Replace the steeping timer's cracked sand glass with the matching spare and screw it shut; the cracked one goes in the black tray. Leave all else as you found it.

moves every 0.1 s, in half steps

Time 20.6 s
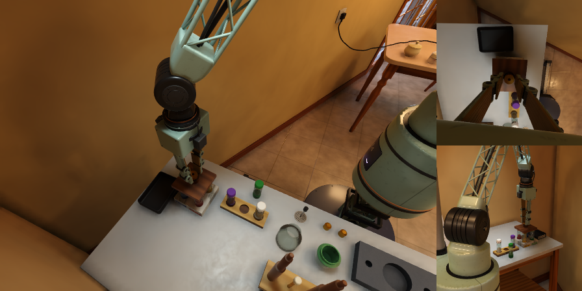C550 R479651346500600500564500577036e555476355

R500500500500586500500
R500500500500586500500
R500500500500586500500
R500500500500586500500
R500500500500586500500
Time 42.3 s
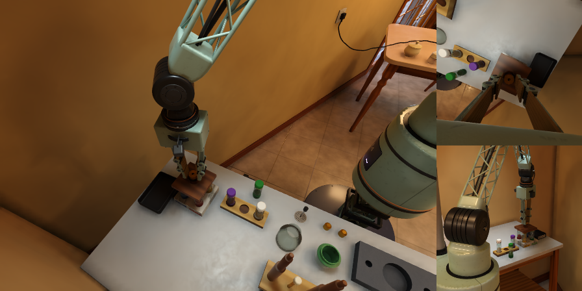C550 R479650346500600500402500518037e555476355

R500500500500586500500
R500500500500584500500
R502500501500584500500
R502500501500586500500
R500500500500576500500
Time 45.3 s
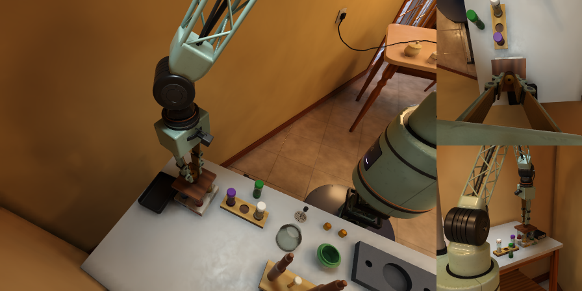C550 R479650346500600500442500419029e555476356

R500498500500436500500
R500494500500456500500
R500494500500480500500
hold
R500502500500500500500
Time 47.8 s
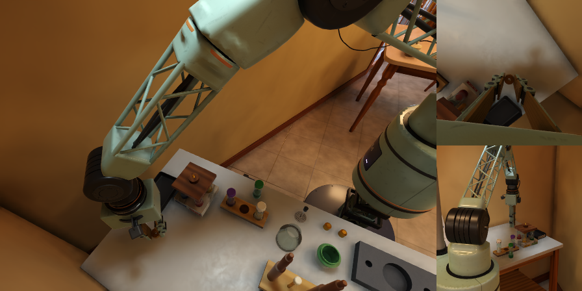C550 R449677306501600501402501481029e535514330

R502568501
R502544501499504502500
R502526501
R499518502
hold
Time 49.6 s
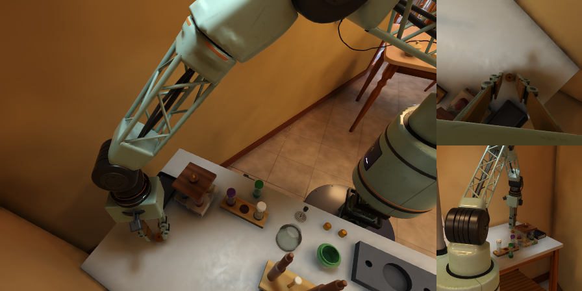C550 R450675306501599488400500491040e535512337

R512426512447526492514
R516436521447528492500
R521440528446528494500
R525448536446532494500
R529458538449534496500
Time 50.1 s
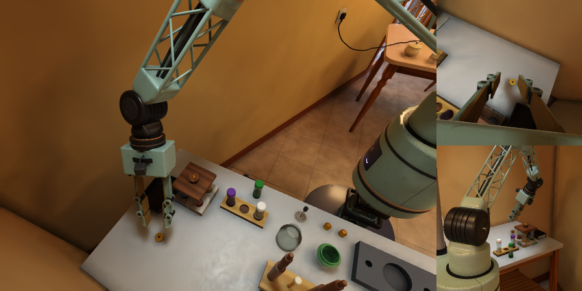C550 R454658312496585447401506516054e538500361

R531468539453536498500
R533474543458538501500
R534478548464542502500
R536480549470544503500
R536484549475544504500
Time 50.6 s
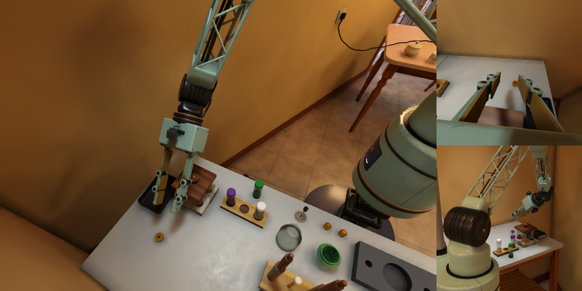C550 R463651323471563428413514547054e542493380

R536486549484544504500
R538484550493542505500
R540484551500542507500
R539484555508542507500
R542486555515540506500
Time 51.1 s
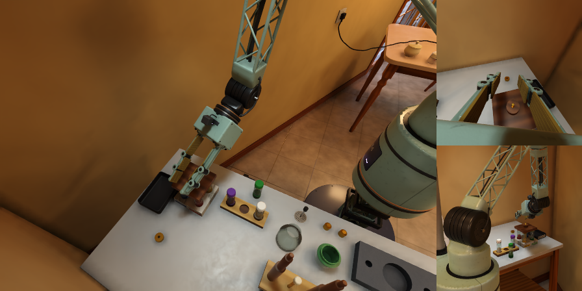C550 R472647336443555439434513574054e548485383

R541486552518536506500
R535488546519530504500
R523492532515520502500
R511496513
hold
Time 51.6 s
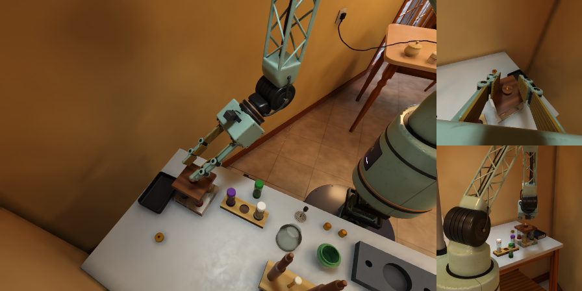C550 R481644347428558463455500589054e554477378

hold
hold
hold
R498514499
R498532499
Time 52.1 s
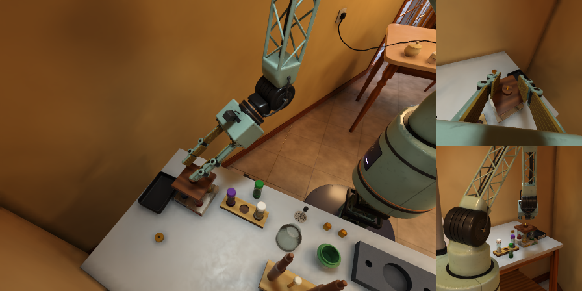C550 R480644347428559464455500589054e553478377

R498544499
R501542498
R501534498
R500528500
R500516500
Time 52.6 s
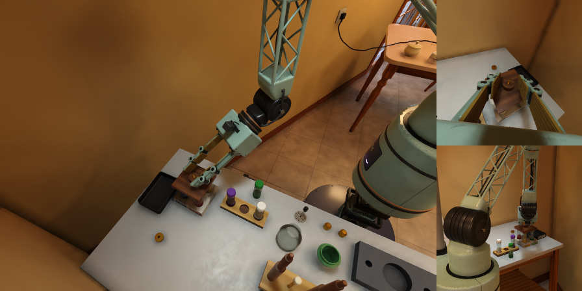C550 R480655347428559463455500589054e546487378

hold
hold
R500498500500500500460
R500500500500500500460
R500500500500500500460
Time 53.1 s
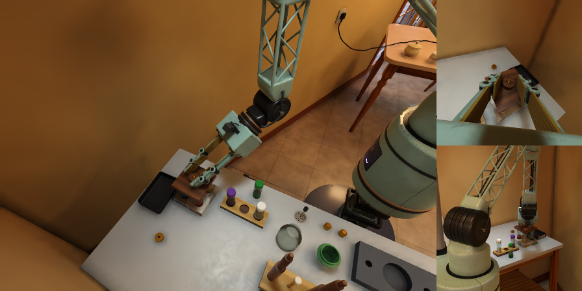C550 R480655347428559463455500589046e546488378

R500500500500500500460
hold
hold
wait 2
R500478500
R500456500
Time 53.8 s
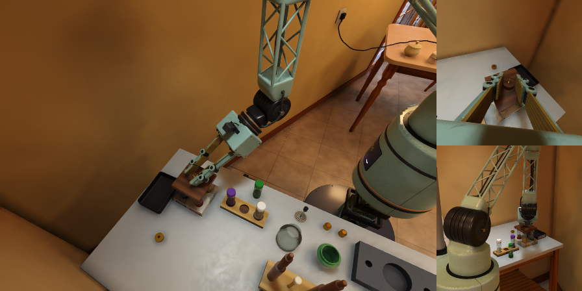C550 R480654347428558463455500589034e546487378

R502440501
R500440493
R500452461500496500500
R499466423500494500500
R498482397499494502500
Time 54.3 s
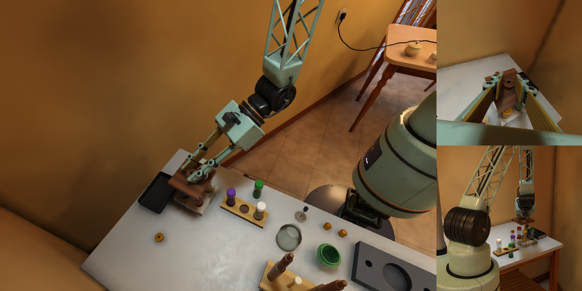C550 R480641339429559462453500588034e556474371

R498494388499492502500
R498500385499490502500
R498506385500490500500
R500518389500490500500
R499534395499490502500
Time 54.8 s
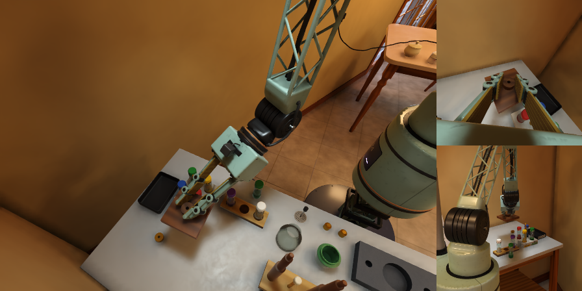C550 R480642310432559458447499585034e557475349

R499562414497490501500
R500584437497488501500
R500604465497490501500
R499612486497490501500
R501610498499492502500
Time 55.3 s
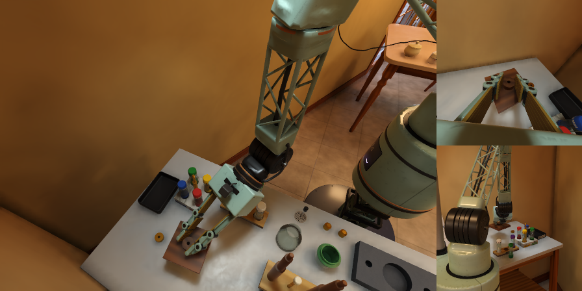C550 R480664295435559452440500580034e543496338

R502600504500492500500
R502574504
R500548504
R501526503
R501518503
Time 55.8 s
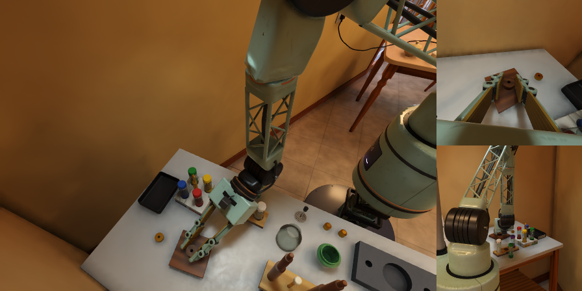C550 R480681295437558449437500578034e533514338

hold
R500502500
hold
hold
R500500500500500500515
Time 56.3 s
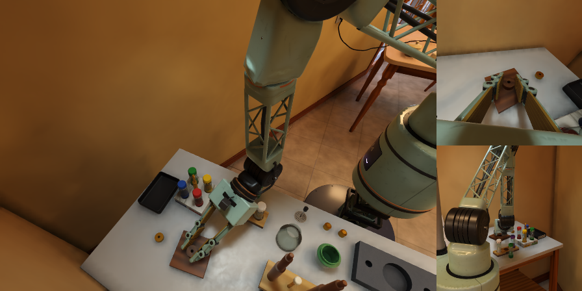C550 R480682295437559449437500578034e533514338

hold
hold
hold
hold
hold
R500482500
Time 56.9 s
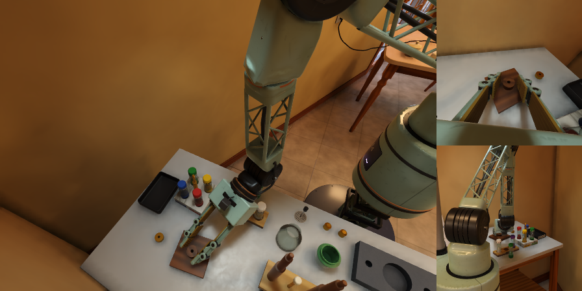C550 R480682295437559449437500578050e533514338

R500458500500500500493
R500430500500494500500
R500414500500488500500
R499400502500484500500
R501396503501482498500
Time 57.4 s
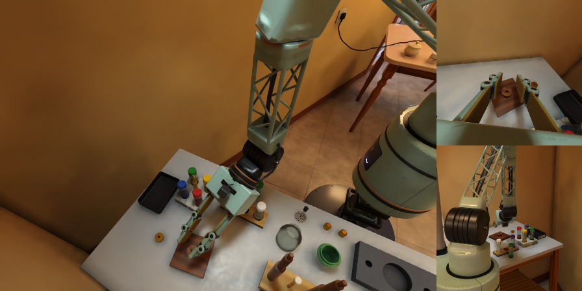C550 R480667295439558446434500575043e541497344

R499398513499480497500
R499402530498478499500
R496416554498478499500
R496436574498478499500
R494462594498476499500
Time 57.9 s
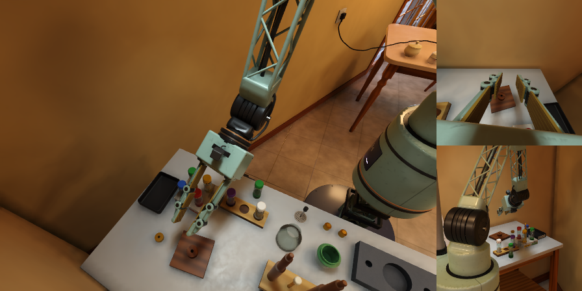C550 R480641305450559437421499561043e554477361

R493484603497476501500
R491494606497476501500
R493500607498478499500
R495502608498478499500
R493506607500478500500
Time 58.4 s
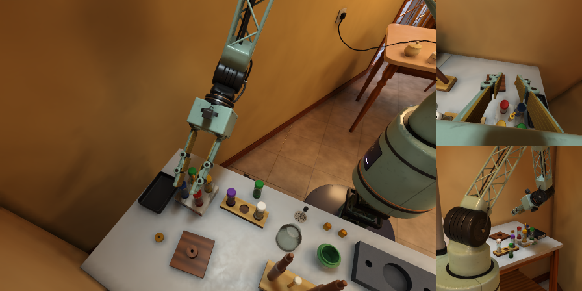C550 R478639332464559427410500544043e552480387

R492510604500480500500
R492522600500482500500
R494546585500482500500
R496564567500484500500
R497566537500488500500
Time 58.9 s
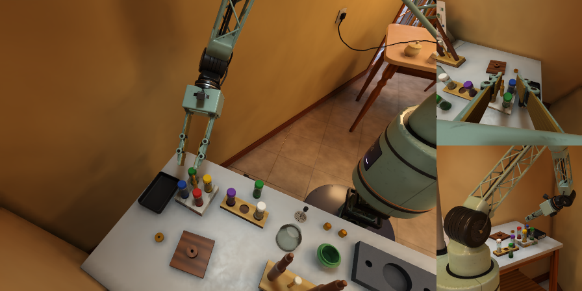C550 R476647356477558422404500528043e547493407

R498554515500494500500
R499530502502498501500
hold
R500500500
hold
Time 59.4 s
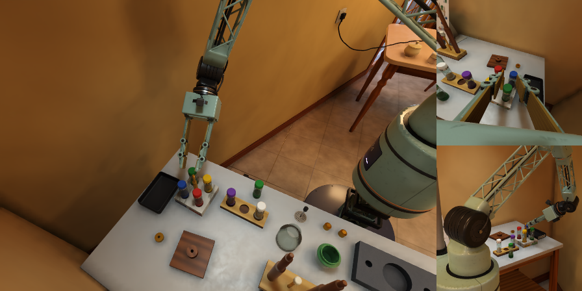C550 R476654358480558421403500524043e543499410

hold
hold
R500520500
R502540501
R500554500
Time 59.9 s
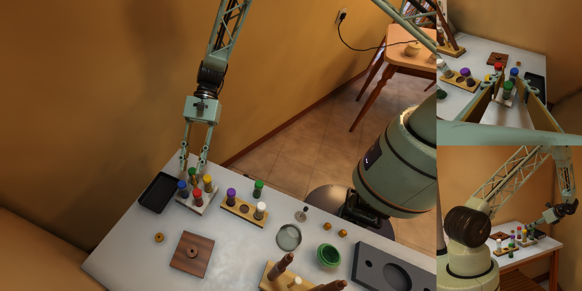C550 R476660358480559421403500525043e542502410

R500550500
R500544500
R502532501
R502518501
hold
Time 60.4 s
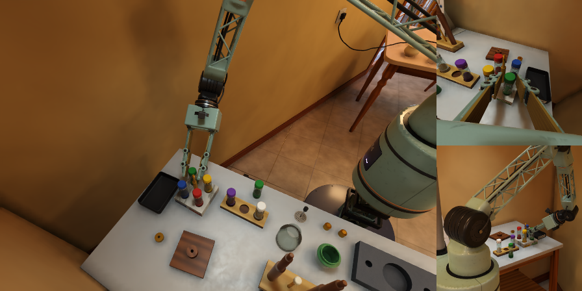C550 R476668358480558421403500525043e537510412

hold
R500498500500500500460
R500500500500500500460
R500500500500500500460
R500500500500500500463
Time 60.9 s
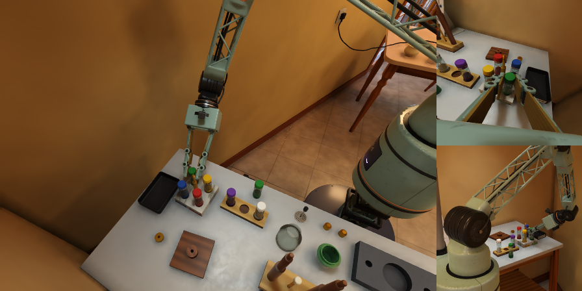C550 R476668358480558421403500525029e537510412

hold
hold
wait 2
R500484500
R500464500500502500500
R497432501501508498500
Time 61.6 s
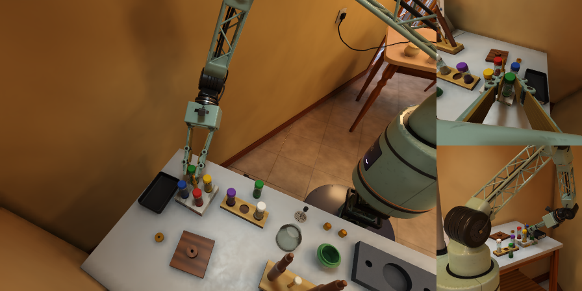C550 R476663358479558422403500526029e539508411

R490412497501516498500
R474402494500522500500
R452410488500526500500
R425436482500528500500
R406464475499530502500
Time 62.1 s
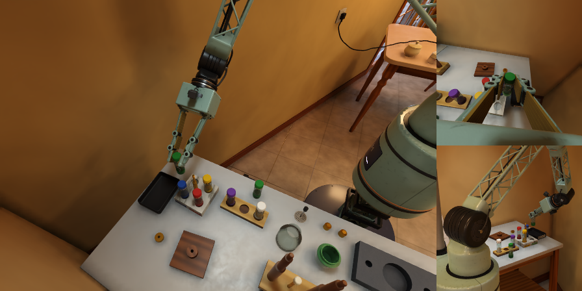C550 R467643356465559427410501544029e549488403

R397502474499532502500
R400530476498532503500
R422564482500532504500
R447584488500530504500
R473580495501524505500
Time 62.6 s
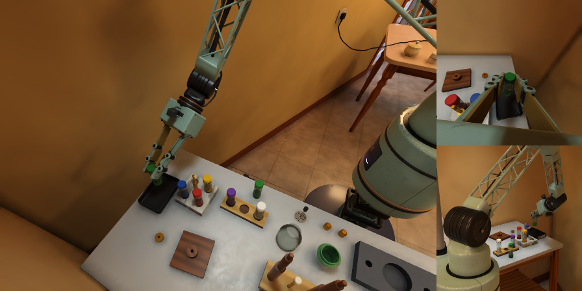C550 R445653350448559438424501565029e541497394

R489564498502518504500
R500538500
R502516501
hold
hold
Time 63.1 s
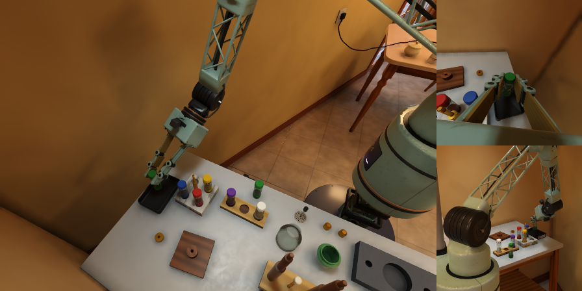C550 R443661350443558442429499570029e537503392

hold
R499520497
R499538497
R499548497
R500542500
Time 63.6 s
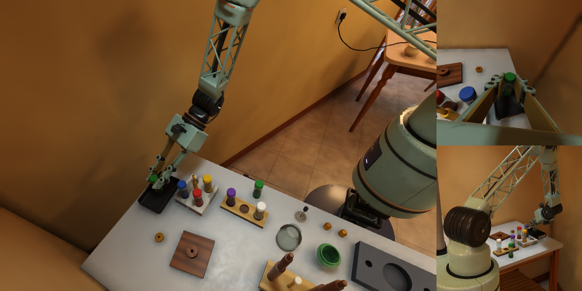C550 R443668349443558442429500570029e534508392

R500534500
R498526499
hold
R502504501
hold
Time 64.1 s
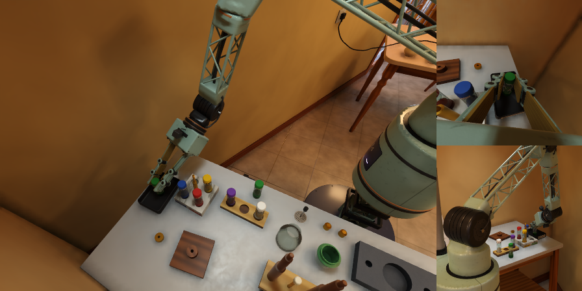C550 R443673350443558442429500570029e532513392

hold
R500500500498500499515
hold
hold
hold
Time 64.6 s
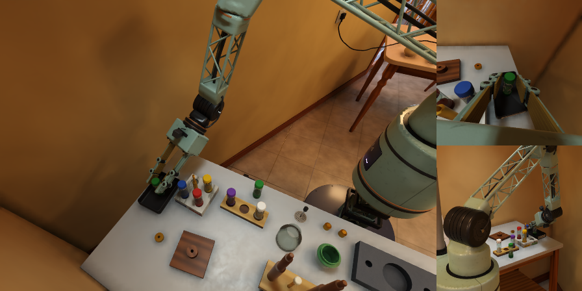C550 R443673350443558442429500570044e532513392

hold
hold
R500474500
R500444500500500500506
R503416499503498499500
R508406498501494498500
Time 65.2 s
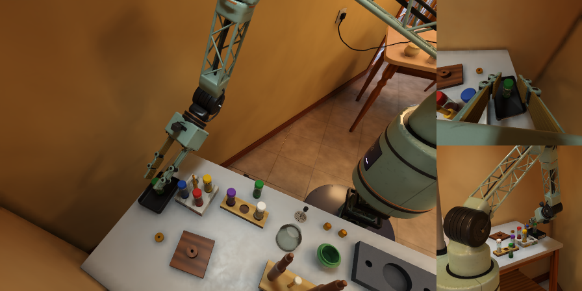C550 R444665350443558442429500571049e536505392

R527402497500490500500
R551410500500488500500
R575432498500486500500
R594458497498486499500
R606482497498486499500
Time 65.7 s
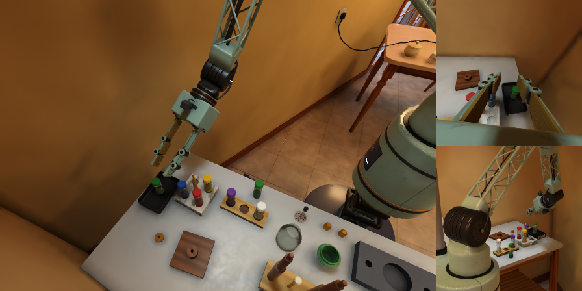C550 R458643349448559438423499564050e549485393

R611494496497484498500
R612500494497484498500
R611502496498484496500
R612504494499482497500
R611502496499482497500
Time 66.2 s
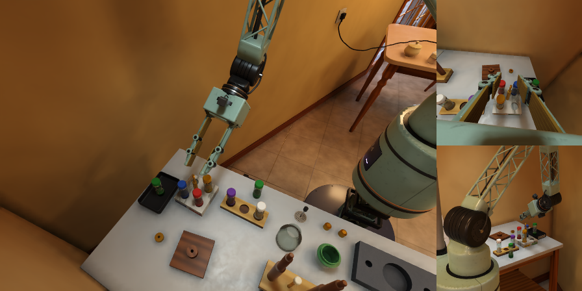C550 R487642349454559433417499556050e556479398

R611504496499484497500
R612502494498484496500
R614502495498482496500
R613504497498482496500
R610514495499484497500
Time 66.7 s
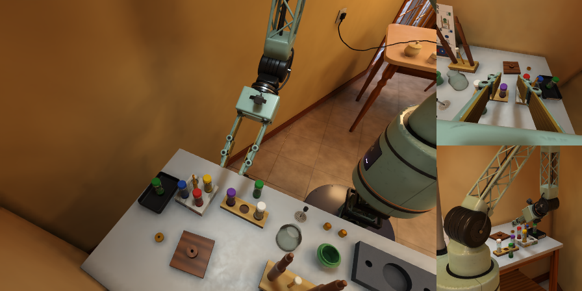C550 R516642348462558428411499546050e560476405

R604528496499484497500
R588554496499486497500
R567574497498486496500
R539576497498488496500
R517560498
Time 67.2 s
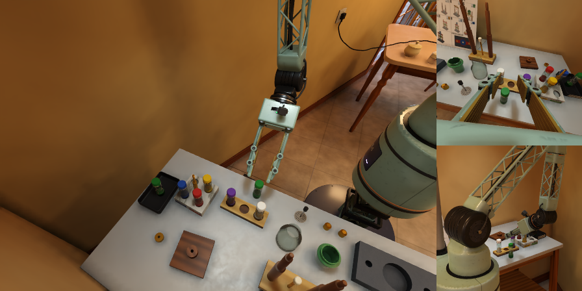C550 R536656348469558424407499537050e552489415

R505534499501494498500
hold
hold
hold
hold
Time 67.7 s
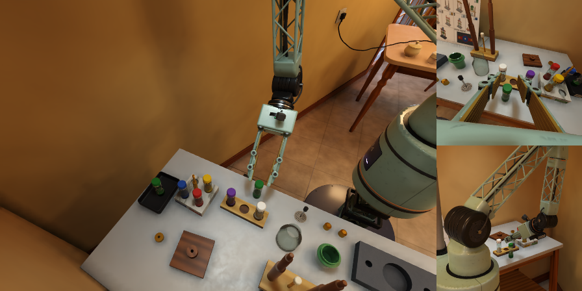C550 R536660347471558424406500535050e549493416

R503520499
R503540499
R500554500
R502552501
R502544501
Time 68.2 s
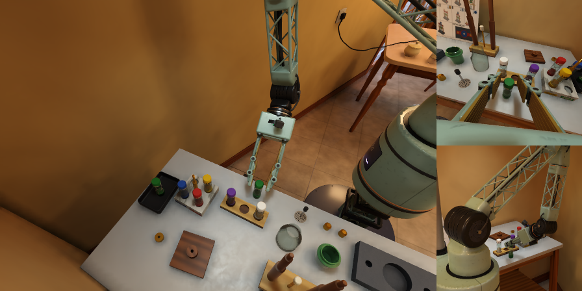C550 R537668347472558424406500535050e543504418

R500532500
R500516500
hold
hold
R500500500501500498460
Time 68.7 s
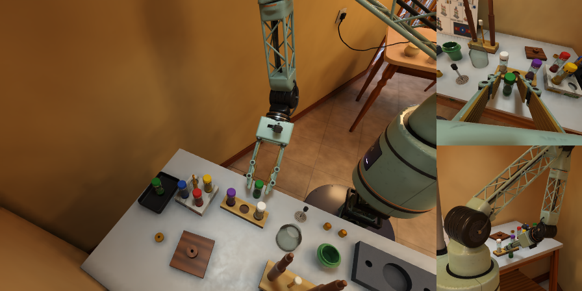C550 R537674347471558424406500535050e541509419

R500500500501500498460
R500500500500500500460
hold
R500500500500500500460
hold
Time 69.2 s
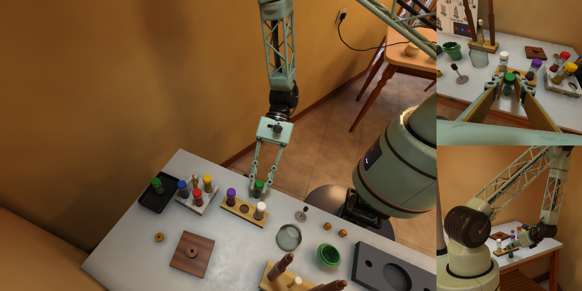C550 R537674347472558424406500535029e541508419

hold
hold
R500486500
R500466500
R500432500
